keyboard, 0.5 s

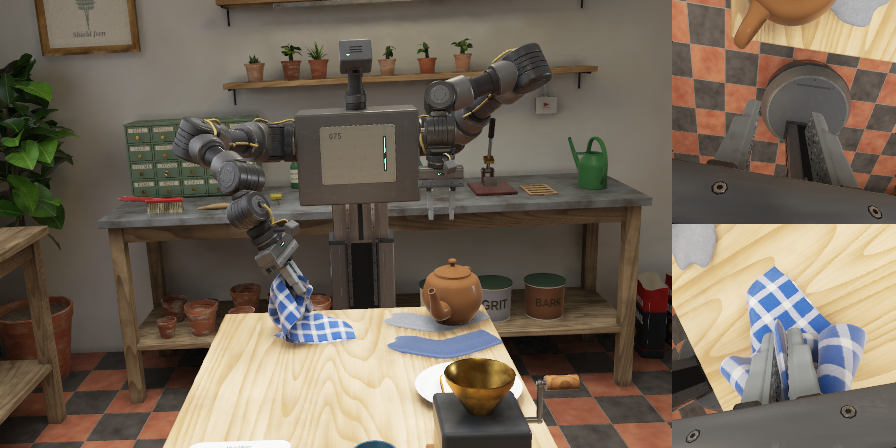R -104 512 1498, 50 86 -1, -32 18 -93, 8. L 244 408 1700, 0 100 0, -99 0 10, 39. Camera 1501, -1 24 97, 100 5 0

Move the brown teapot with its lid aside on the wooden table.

R> a80 f48 w2 l5 x2
